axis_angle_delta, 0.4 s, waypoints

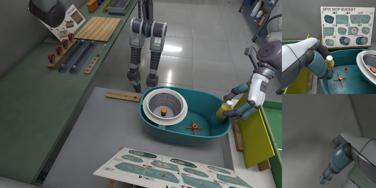R 727 -32 779, 68 60 -43, 70 -71 11, 119, tips 21 -14 152, 30 130 154, 6 130 155. L 526 575 224, 19 -49 -85, -94 -34 -2, 31, tips 22 -31 153, 34 -81 155, 9 -83 154. Camera 973 385 749, -57 -26 -78, -38 92 -2

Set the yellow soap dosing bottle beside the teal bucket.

right position: 0.0 0.0 0.0; thumb: 0.0 0.0 0.0
left position: 0.0 -0.1 -1.1; gripper: 1.7; thumb: 0.2 -1.4 -0.3; index: -0.1 0.8 -0.2; middle: 0.0 0.5 -0.2
